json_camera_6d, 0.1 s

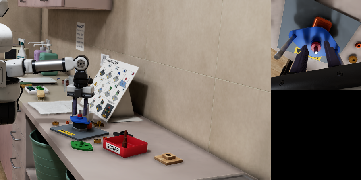R -248 100 1780, -5 98 18, 99 8 -14, 35. Base. Camera 1434, 6 -98 -18
{"arm": {"position": [-0.248, 0.100, 1.780], "rotation": [0.150, -0.170, 0.974, 0.987, 0.077, -0.139], "gripper": 0.035}, "base": [0.000, 0.000, 0.000]}

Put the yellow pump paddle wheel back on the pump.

{"arm": {"position": [-0.247, 0.077, 1.776], "rotation": [0.151, -0.170, 0.974, 0.987, 0.077, -0.139], "gripper": 0.035}, "base": [0.000, 0.000, 0.000]}
